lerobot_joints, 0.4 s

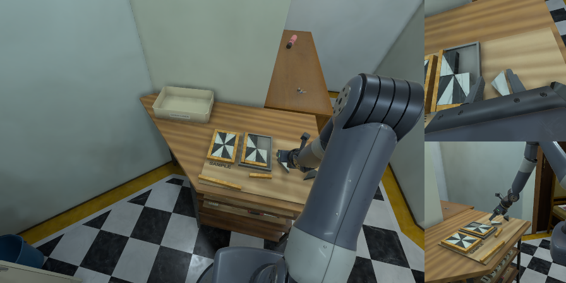R joints 12 48 104 -41 -16 -152, 577 -69 67, 65 5 -76, 7 -100 -1, 51. Torso joints 528. Base. Camera 18 166 750, 65 11 -76, 16 -99 0
{"j1.pos": 12.2, "j2.pos": 48.2, "j3.pos": 104.4, "j4.pos": -41.5, "j5.pos": -16.3, "j6.pos": -151.6, "grip.pos": 47, "t1.pos": 527.7, "forward.pos": 0.0, "left.pos": 0.0, "turn_left.pos": 0.0}

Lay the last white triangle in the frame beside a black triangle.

{"j1.pos": 12.0, "j2.pos": 51.8, "j3.pos": 103.8, "j4.pos": -34.0, "j5.pos": -18.4, "j6.pos": -159.4, "grip.pos": 47, "t1.pos": 527.7, "forward.pos": 0.1, "left.pos": 0.1, "turn_left.pos": 0.0}
